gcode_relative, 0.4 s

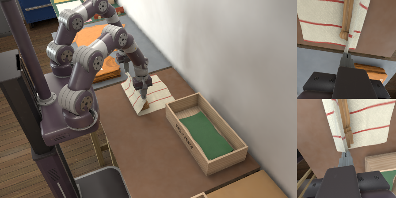R 415 55 916, -1 1 -100, 100 0 -1, 2. L 411 340 912, -1 -1 -100, -100 0 1, 2. Base. Camera 55 -1057 1923, 25 71 -66, 92 -38 -6

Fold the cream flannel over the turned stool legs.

T1 G91 G1 X42.3 Y0.1 Z-29.1 A0.0 B0.0 C0.0 S0.1
T2 G91 G1 X41.9 Y-0.1 Z-30.5 A0.0 B0.0 C0.0 S0.3
